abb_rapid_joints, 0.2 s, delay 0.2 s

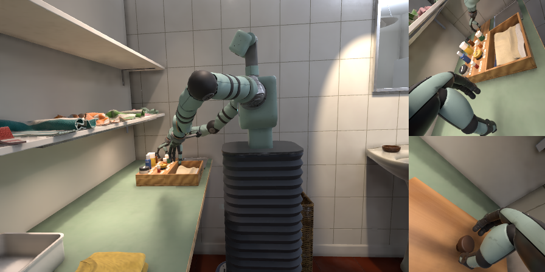R joints 38 30 2 49 39 -60 23, 605 -440 56, 0 0 -100, 97 -26 0, 43, tips 13 12 105, 18 67 105, 3 70 105. L joints 71 79 -94 131 58 -35 46, 366 183 177, 0 0 -100, -64 77 0, 52, tips 12 -7 105, 18 -72 106, 3 -72 106. Torso joints 342. Base. Camera 118 1278 438, 11 -99 -14, -99 -10 -4
T_ROB_R: MoveAbsJ [37.5,29.8,1.5,48.8,38.5,-59.9,22.7], vmax, fine, tool0;
T_ROB_R: g_MoveTo 43.4;
T_ROB_R: Set_thumb [13.0,12.4,104.8];
T_ROB_R: Set_index [17.7,67.4,105.3];
T_ROB_R: Set_middle [3.2,69.6,105.1];
T_ROB_L: MoveAbsJ [71.3,79.1,-94.1,130.9,58.3,-35.0,46.0], vmax, fine, tool0;
T_ROB_L: g_MoveTo 52.1;
T_ROB_L: Set_thumb [12.1,-7.2,104.8];
T_ROB_L: Set_index [17.9,-71.9,105.6];
T_ROB_L: Set_middle [3.5,-72.0,105.5];
Set_torso [341.8];
Set_base [0.0,0.0,0.0];

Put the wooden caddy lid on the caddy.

T_ROB_R: MoveAbsJ [39.3,29.0,0.2,41.3,37.3,-52.8,19.1], vmax, fine, tool0;
T_ROB_R: g_MoveTo 41.0;
T_ROB_R: Set_thumb [12.3,12.4,104.2];
T_ROB_R: Set_index [17.7,66.2,105.0];
T_ROB_R: Set_middle [3.2,66.5,104.8];
T_ROB_L: g_MoveTo 52.5;
T_ROB_L: Set_thumb [12.2,-6.9,104.8];
T_ROB_L: Set_index [17.9,-72.1,105.6];
T_ROB_L: Set_middle [3.5,-72.2,105.6];
